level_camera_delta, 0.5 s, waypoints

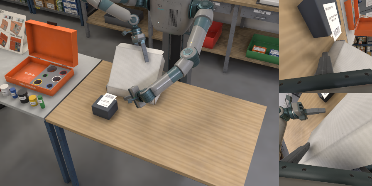R -12 1181 1660, 21 85 -48, -32 52 79, 122. L -126 1335 1464, -52 62 59, -41 -79 46, 0. Base. Camera 2183, -2 66 75, 100 3 0

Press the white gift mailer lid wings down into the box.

R500500501504499503499 L508495496500500500515 B500500499
